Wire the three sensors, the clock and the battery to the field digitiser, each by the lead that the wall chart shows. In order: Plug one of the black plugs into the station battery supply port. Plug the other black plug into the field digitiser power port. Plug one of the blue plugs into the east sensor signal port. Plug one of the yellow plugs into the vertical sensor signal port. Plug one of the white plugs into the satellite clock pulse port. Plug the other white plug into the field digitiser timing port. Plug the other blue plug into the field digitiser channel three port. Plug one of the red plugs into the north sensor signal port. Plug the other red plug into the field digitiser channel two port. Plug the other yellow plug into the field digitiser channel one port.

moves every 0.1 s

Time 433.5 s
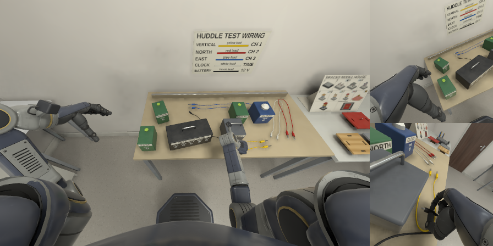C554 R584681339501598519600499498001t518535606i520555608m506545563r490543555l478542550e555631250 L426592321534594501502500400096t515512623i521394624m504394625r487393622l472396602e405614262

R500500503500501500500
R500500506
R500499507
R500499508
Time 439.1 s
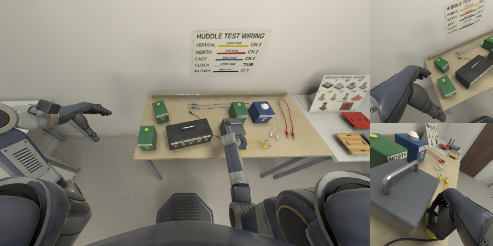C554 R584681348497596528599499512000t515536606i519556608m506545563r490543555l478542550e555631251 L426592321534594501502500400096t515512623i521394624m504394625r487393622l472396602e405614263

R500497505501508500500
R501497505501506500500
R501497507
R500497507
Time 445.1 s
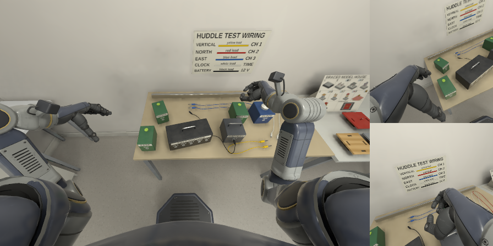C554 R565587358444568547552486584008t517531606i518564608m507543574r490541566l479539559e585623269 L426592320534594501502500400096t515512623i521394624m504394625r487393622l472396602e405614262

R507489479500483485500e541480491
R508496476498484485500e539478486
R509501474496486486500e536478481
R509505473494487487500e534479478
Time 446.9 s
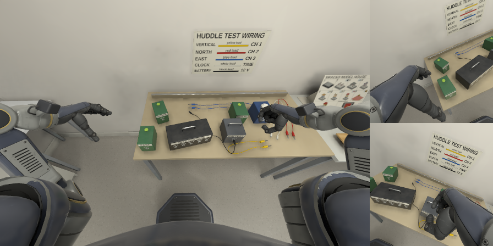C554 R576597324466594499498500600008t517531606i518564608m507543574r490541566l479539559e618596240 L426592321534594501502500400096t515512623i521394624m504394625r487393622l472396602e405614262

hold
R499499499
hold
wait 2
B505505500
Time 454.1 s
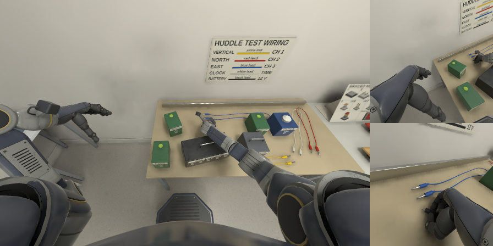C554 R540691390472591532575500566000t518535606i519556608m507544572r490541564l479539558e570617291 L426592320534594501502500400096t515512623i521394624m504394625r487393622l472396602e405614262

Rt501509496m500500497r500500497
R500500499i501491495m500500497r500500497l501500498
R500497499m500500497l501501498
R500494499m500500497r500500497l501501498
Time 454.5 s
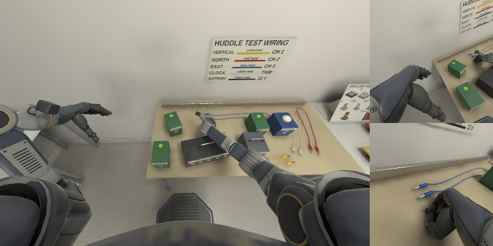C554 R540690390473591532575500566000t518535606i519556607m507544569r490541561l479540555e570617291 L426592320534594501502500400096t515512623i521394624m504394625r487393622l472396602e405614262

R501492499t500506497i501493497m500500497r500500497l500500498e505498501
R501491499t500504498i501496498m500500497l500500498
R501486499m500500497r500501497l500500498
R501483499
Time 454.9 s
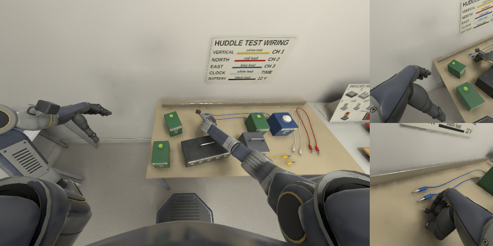C554 R540686390473591532575500566001t518534606i519556608m507544565r490541558l479540553e573617291 L426592320534594501502500400096t515512623i521394624m504394625r487393622l472396602e405614262

R501484499m500501498l500501499
R500488499
R501493499r499501499
hold
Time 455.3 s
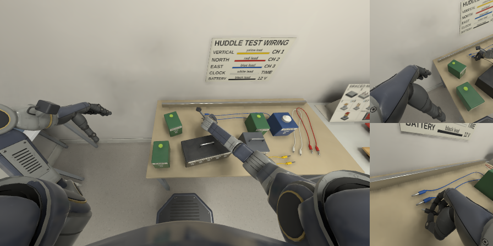C554 R540681390473591532575500566001t518534606i519556608m507545564r490542557l479541552e574617290 L426592320534594501502500400096t515512623i521394624m504394625r487393622l472396602e405614262

hold
hold
R505494496t501507497i501493497
R511489492t501508496i501492495r500501500
R519483488l500500499
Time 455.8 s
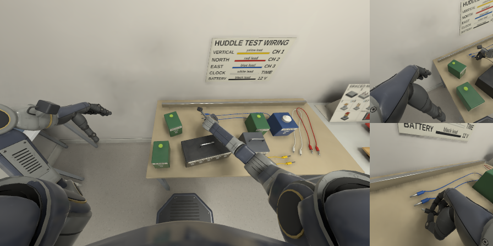C554 R543678388473591532575500566001t518534606i519556608m507545563r490542557l478541552e576618287 L426592320534594501502500400096t515512623i521394624m504394625r487393622l472396602e405614262

R525479484t501509496i502491496r500501499e518506479
R530473481t501510495i502491495m500500499e519506474
R534470479t501512494i502489494e516506470
R536468478t502514493i502487492
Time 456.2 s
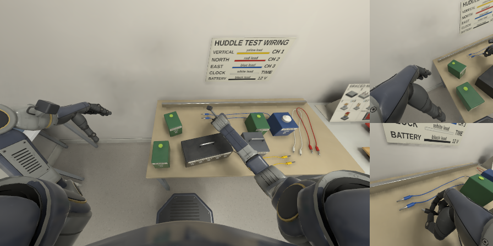C554 R553669382473591532576500565001t518534606i520555608m507545563r490543556l478541551e584621275 L426592320534594501502500400096t515512623i521394624m504394625r487393622l472396602e405614262

R536467477t502516492i502486491
R535468477t503517490i501484490l500501500
R534470478t503519488i503483488e509501478
R530473481t503518489e510498483
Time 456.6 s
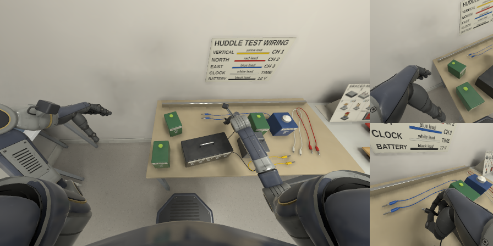C554 R569654372472591532576500565000t517535606i519555608m507545563r490543556l478542551e587623262 L426592320534594501502500400096t515512623i521394624m504394625r487393622l472396602e405614262

R524478485
R517485489
R511490493t502514492i503487491
R505495496t501510495i501491495m500501499r500501499l500500499
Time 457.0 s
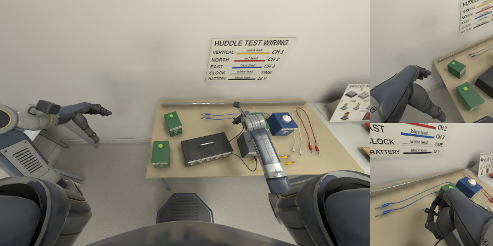C554 R578646366472591532575500566000t518535606i519555608m507545563r490543556l478542551e589623258 L426592321534594501502500400096t515512623i521394624m504394625r487393622l472396602e405614262

R502498498t501508496i501492496
Rl501500500
Ri502492495m500500501
B499500500
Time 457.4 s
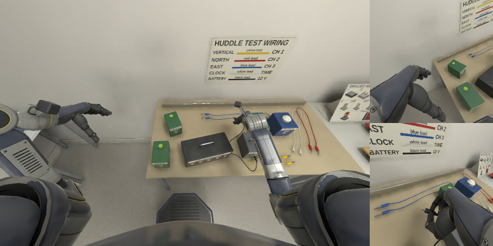C554 R579645366472591532575500566001t518535606i519555608m507546562r490544555l478542550e589623258 L426592321534594501502500400096t515512623i521394624m504394625r487393622l472396602e405614262

B492500500
B479500500
B465501500
B453501500
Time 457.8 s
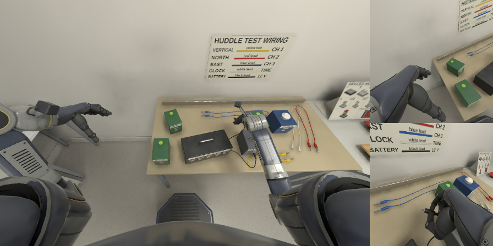C555 R579646364472591531575500566001t518535606i520555608m507545563r490544555l478542550e589623254 L426593319534594500501499400096t515512623i521394624m504394625r487393622l472396602e405614259

B446500500
B443500500
B446501500
B452501500
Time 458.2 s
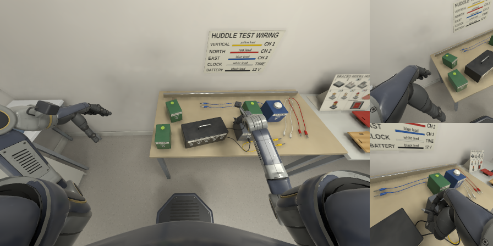C554 R579645366472591532576500566001t518535606i520555608m507545563r490544555l478542550e589623259 L426592321534594501502501400096t515512623i521394624m504394625r487393622l472396602e405614264

B462500500
B475500500
B489500500
hold
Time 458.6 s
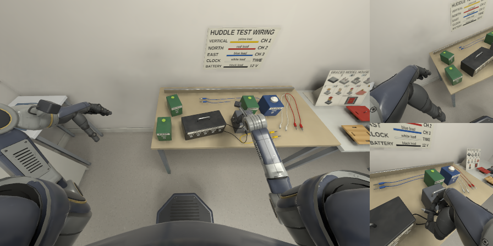C554 R579645367472590532575499566001t518535606i520555608m507545563r490544555l478542550e589623260 L426592321534594501502501400096t515512623i521394624m504394625r487393622l472396602e405614264

hold
hold
hold
hold
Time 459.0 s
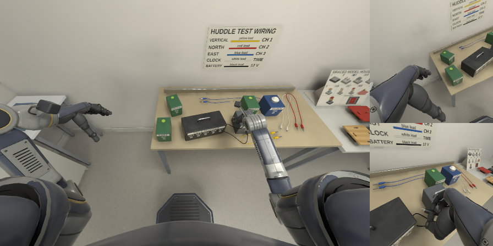C554 R579646366472591532575500566001t518535606i520555608m507545563r490544555l478542550e589623257 L426592320534594500501500400096t515512623i521394624m504394625r487393622l472396602e405614261

hold
hold
hold
hold
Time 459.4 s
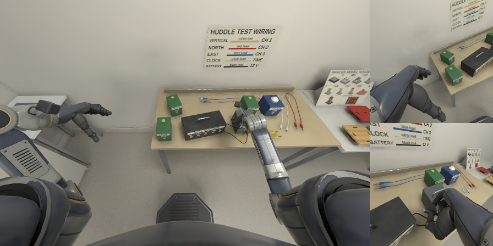C554 R579645366472591532575500566001t518535606i520555608m507545563r490544555l478542550e589623258 L426592321534594501502500400096t515512623i521394624m504394625r487393622l472396602e405614262

hold
hold
R500505491500503500500
R500513484500507500500
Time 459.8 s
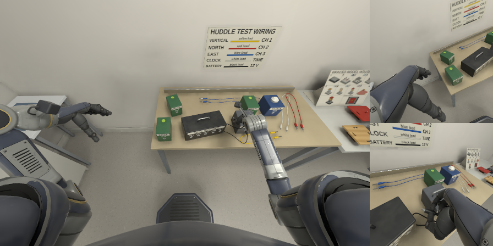C554 R580646366473591532576500565001t518535606i520555608m507545563r490544555l478542550e588624256 L426592320534594501502500400096t515512623i521394624m504394625r487393622l472396602e405614262

R499522476500512500500
R497528472500515500500
R495524477500513500500t502510495i501491495r500499501
R494518485500509500500t502512494i501489494
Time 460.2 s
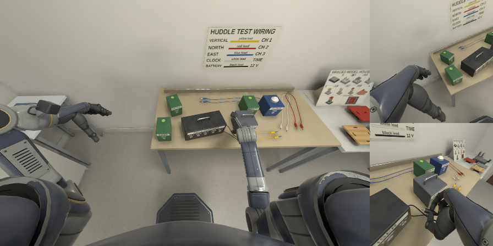C554 R579657355479591537588500548001t518535606i519555608m507545563r490544555l478542550e565630246 L426592321534594501502500400096t515512623i521394624m504394625r487393622l472396602e405614262

R494516489500507500500t502511494i501490494e422500498
R494517489500507499500t502509495i500491495e428493500
R493518487500508499500t502511494i500490493e451491498
R491521487500509500500t502510495i502491495r500500499e463490496
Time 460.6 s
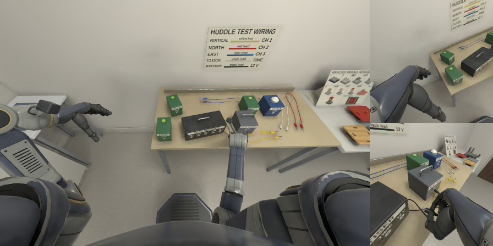C554 R576664350484591539592500538001t519535606i519555608m507545563r490543556l478542551e537628245 L426592321534594501502500400096t515512623i521394624m504394625r487393622l472396602e405614262

R487528487500511500500t501509496i502492495
R485527489500510500500
R488520493500507500500t501510495i502491494
R493512496500504500500t501509496i501492495
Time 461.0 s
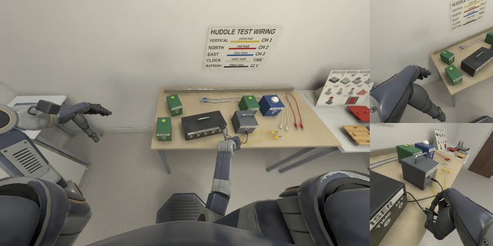C554 R571674347489591541597500526001t519535606i520555608m507545563r490543555l478542551e525624244 L426592321534594501502500400096t515512623i521394624m504394625r487393622l472396602e405614262

R498504498500502500500i500491495
hold
hold
hold
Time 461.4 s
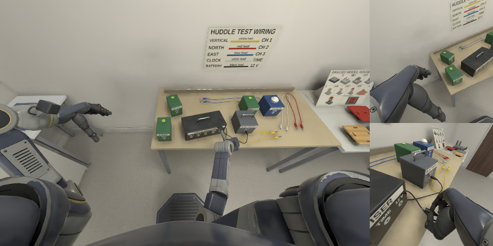C554 R570676346490591541597500523001t519535606i519555608m507545563r490543555l478542551e524624244 L426592321534594501502500400096t515512623i521394624m504394625r487393622l472396602e405614262

hold
R501500499
R502500499
hold
R502500499
hold
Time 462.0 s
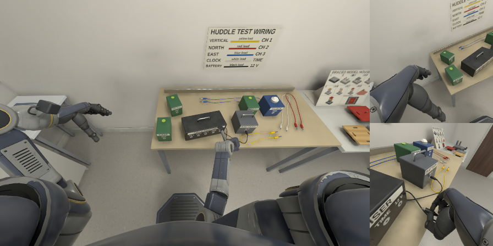C554 R570676346490591541597500523001t519535606i519555608m507545563r490543555l478542551e524624244 L426592321534594501502500400096t515512623i521394624m504394625r487393622l472396602e405614262

hold
hold
Re512505496
Re524509493
Re528509493
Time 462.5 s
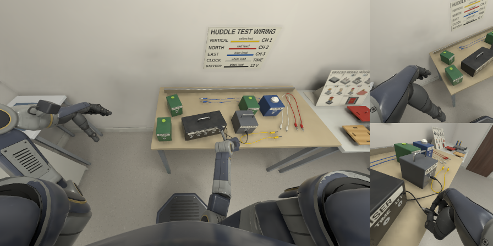C554 R570676346491591541597500523001t519535606i519555608m507545563r490543555l478542551e529626242 L426592321534594501502500400096t515512623i521394624m504394625r487393622l472396602e405614262

Re527508494
Re526507496
Re524506497
Re521505498
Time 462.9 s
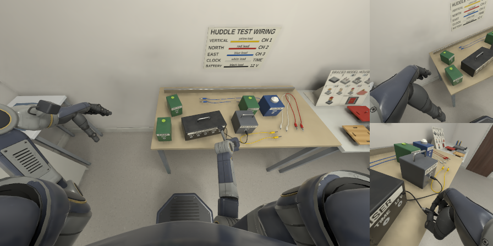C554 R570677346491591541597500523001t519535606i519555608m507545563r490543555l478542551e540629240 L426592321534594501502500400096t515512623i521394624m504394625r487393622l472396602e405614262

Re518503499
R500500501499500500500e521503502
R498503507496500500500e535505514
R496507514493500499500e550505528
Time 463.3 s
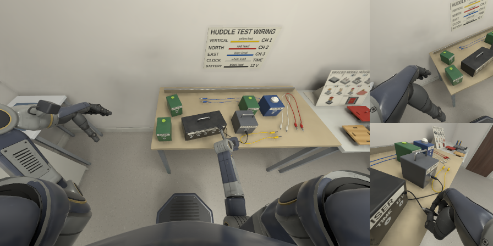C554 R569677348491592539597500523001t519535606i519555608m507545563r490543555l478542551e551631242 L426592321534594501502500400096t515512623i521394624m504394625r487393622l472396602e405614262

R496509519491499498500t500509496i502490494e561499544
R495508522491499498500t500511495i502489493e555493552
R500505516493501499500t501513493i503487491e533491540
R497501510497500500500t501515492i502485490e514494524
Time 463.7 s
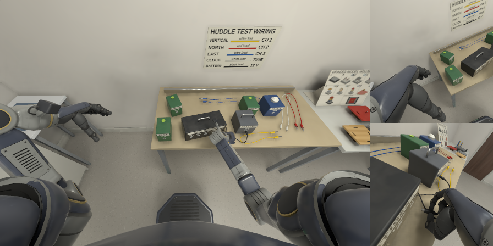C554 R567681355493596528597500523001t518534607i522555608m507545563r490543555l478542551e572629261 L426592321534594501502500400096t515512623i521394624m504394625r487393622l472396602e405614262

R498499504t502514492i499486491
Rt502509495i501491494m500500499
hold
hold
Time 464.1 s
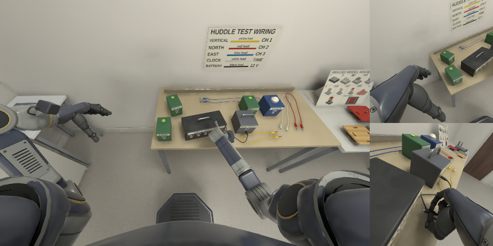C554 R567681357494596527597500523001t518534607i521555608m507545562r490543555l478542551e573628263 L426592320534594501502500400096t515512623i521394624m504394625r487393622l472396602e405614262

hold
R501500499
hold
R500500501502505500500
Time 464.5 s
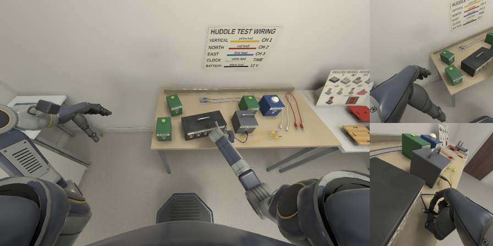C554 R567681357493596527597500524001t518534607i522555608m507545562r490543555l478542551e573628263 L426592320534594501502500400096t515512623i521394624m504394625r487393622l472396602e405614262

R499500504503510501500
R499499507503508501500
R499499508
R499499506
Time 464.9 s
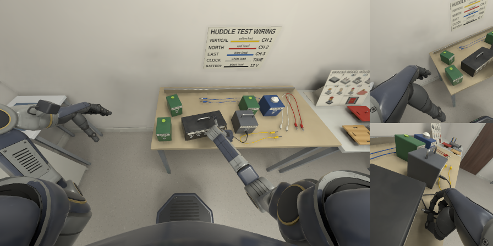C554 R567681360496595531599500513001t518534607i522555608m507545562r490543555l478542551e574626269 L426592321534594501502500400096t515512623i521394624m504394625r487393622l472396602e405614262

R499500503
R499499502
R500499503500500500500
R500500503
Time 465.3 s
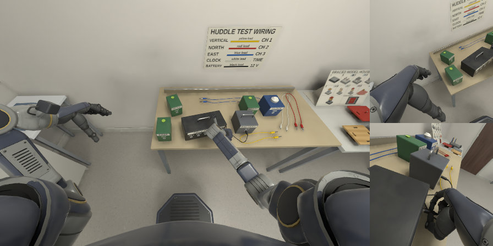C554 R566681362496595531599500513001t518534607i522555608m507545562r490543555l478542551e574626271 L426592320534594501502500400096t515512623i521394624m504394625r487393622l472396602e405614262

R499499503
Rt503512494i499489493m500500501
Rt504513493i500488492
Rt504515492i500486491
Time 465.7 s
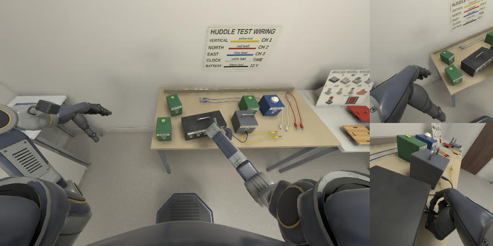C554 R566681363496595531599500513001t517534607i521555608m507545562r490543555l478542551e574625272 L426592321534594501502500400096t515512623i521394624m504394625r487393622l472396602e405614262

R500499501t505517491i501485490
Rt505519489
Ri504484489
R502499502
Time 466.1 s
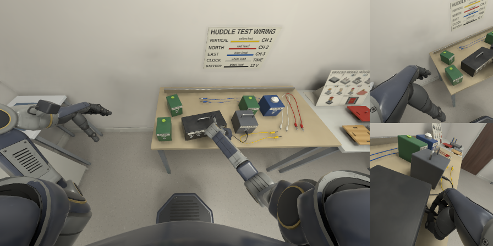C554 R565681363496595531599500513001t518535606i519555608m507545563r490543555l478542551e574625272 L426592321534594501502500400096t515512623i521394624m504394625r487393622l472396602e405614262

R500499505
R499498508
R499497510
R499497510
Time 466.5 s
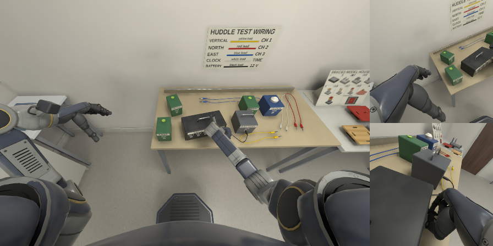C554 R565681365496595531599500513000t517535606i519555608m507545563r490543555l478542551e574625276 L426592321534594501502500400096t515512623i521394624m504394625r487393622l472396602e405614263

hold
R500498506
hold
hold
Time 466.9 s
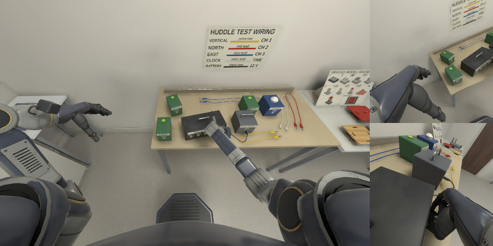C554 R565681365496595531599500513000t517535606i519555608m507545563r490543555l478542551e574624276 L426592321534594501502500400096t515512623i521394624m504394625r487393622l472396602e405614263

R501499500
R502500496
R502501495
hold
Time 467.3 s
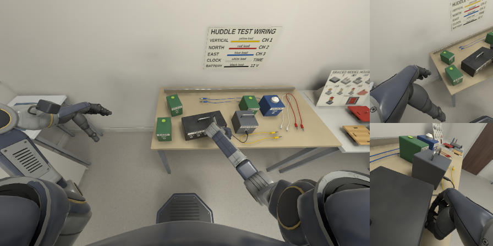C554 R565681363496595531599500514000t519535606i519555608m507545563r490543555l478542551e574625273 L426592321534594500502500400096t515512623i521394624m504394625r487393622l472396602e405614262

hold
hold
R501500499t502515492i502488492
R501500500500500500500t501505498i501495498
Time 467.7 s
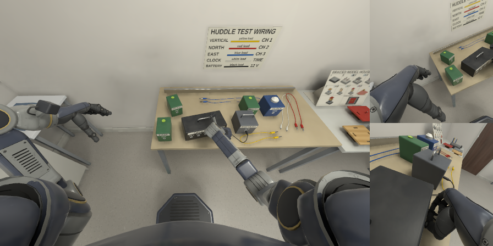C554 R565681363496595531599500514001t519534606i520555608m507545563r490543555l478542551e574625273 L426592320534594501502500400096t515512623i521394624m504394625r487393622l472396602e405614262

Rt500499500i500501500
Rt500498500i498502500
R500500500t500497500i499503500
R500499500t500496500i499504500
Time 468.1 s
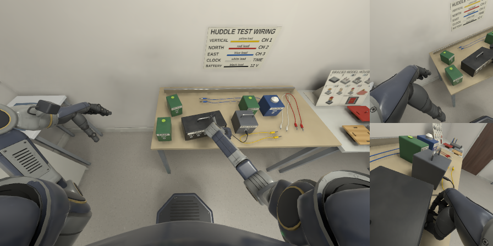C554 R565681364496595531599500514005t519532606i518558608m507545563r490543555l478542551e574625273 L426592321534594501502500400096t515512623i521394624m504394625r487393622l472396602e405614262

R501494499t499495500i499507499m500499505r500498504l500498504
R501487498t499498500m500498507r500499503l500499503
R501484497t499501500i500503500m500498507r500498507l501498506
R501482496501500500500m500500506r500499504l500499503e504499497
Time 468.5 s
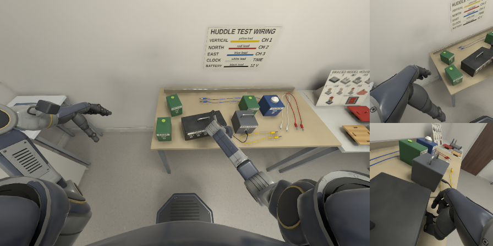C554 R565675363496595531599500514009t518529607i518564608m507543570r490541561l479540555e574625273 L426592320534594501502500400096t515512623i521394624m504394625r487393622l472396602e405614262

R502476493502500500500m500500505l500500503
R503469489503500501500r500500502l500500502
R504461485504500501500t500501500r500500502
R504456483505500500500r500500502
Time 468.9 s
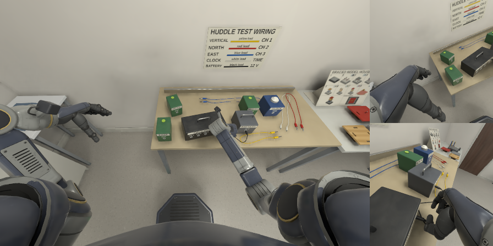C554 R566660358495593536599500514008t518530607i518563608m507543574r490541564l478540558e574627266 L426592320534594501502500400096t515512623i521394624m504394625r487393622l472396602e405614262

R504459484505500500500r500500502l500500501e498504486
R504466486504500500500r500500502e500502491
R503475490503500500500
R502484494l501499501
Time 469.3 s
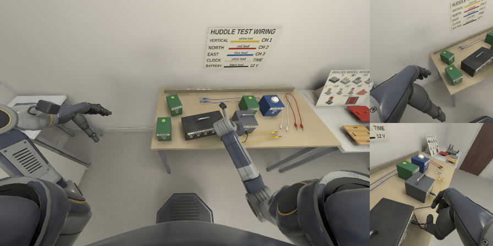C554 R567647354494591542599500514007t518531607i518563608m507543574r490540566l478540559e573628261 L426592321534594501502500400096t515512623i521394624m504394625r487393622l472396602e405614262

R501492497
hold
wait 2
Rt500499501i499501502m499500501
Rt500493508i499509511m499501512
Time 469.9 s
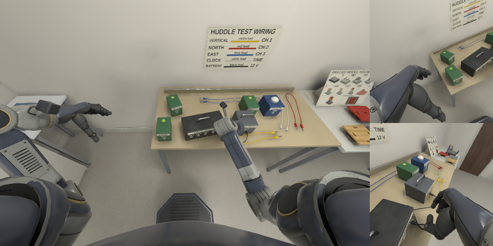C554 R567645353494591542599500514008t518531607i518564608m506543574r490540566l479539559e573628261 L426592321534594501502500400096t515512623i521394624m504394625r487393622l472396602e405614262

Rt501479517i500524517m498510532
Rt500466516i504535514m499538547
Rt498468509i504531505m501559538
Rt498476501i506517499m502545519
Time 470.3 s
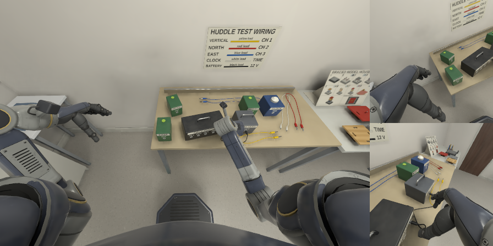C554 R567645353494591541599500514085t517495625i520602625m505588626r490540566l479539559e573628261 L426592321534594501502500400096t515512623i521394624m504394625r487393622l472396602e405614262

Rt497489498i504506498m502527502
Rm500512499
hold
Rm500504500
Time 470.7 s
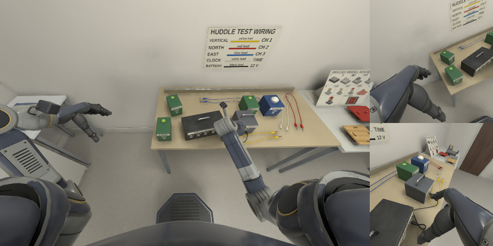C554 R567645353494591542599500514096t515488623i523602626m506606625r490540566l479539560e573628261 L426592321534594501502500400096t515512623i521394624m504394625r487393622l472396602e405614262

B503499505
B508498516
B515497530
B521496542
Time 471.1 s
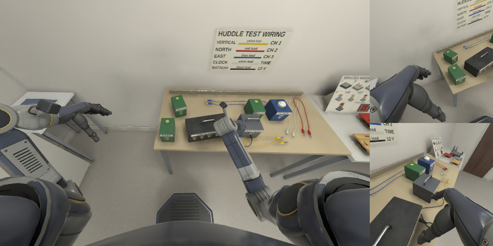C554 R567645354494591542599500514096t515488623i523601626m506606625r490540566l479539560e573628260 L426592321534594501502500400096t515512623i521394624m504394625r487393622l472396602e405614264

B527496552
B531495560
B534494567
B536494572
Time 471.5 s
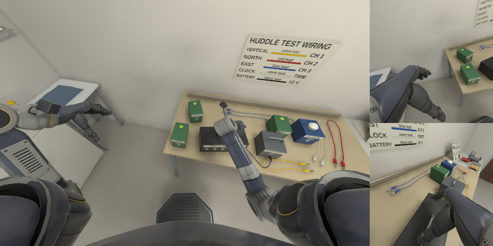C554 R567646354494591541599500514096t515488623i523601626m506606625r490540566l479539559e573628257 L426592321534594501502500400096t515512623i521394624m504394625r487393622l472396602e405614263

B538495573
R500499498 B537495572
B535495568
B532495562
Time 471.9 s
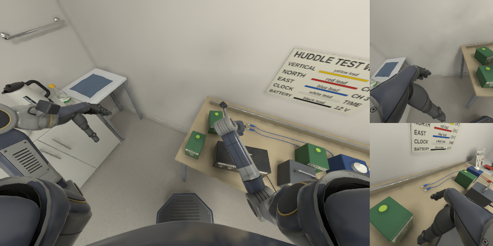C554 R567646353494591541599500514096t515488623i523601626m506606625r490540566l479539560e573628257 L426592320534594501502500400096t515512623i521394624m504394625r487393622l472396602e405614262

B527495554
B522496545
B516497533
B510498520
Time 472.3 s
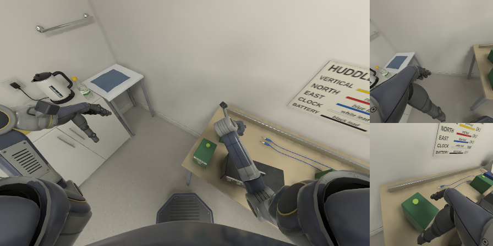C554 R568645353495591541599500514096t515488623i523601626m506606625r490540566l479539559e573628259 L426592320534594501502500400096t515512623i521394624m504394625r487393622l472396602e405614261

hold
hold
B500500500
B503504498
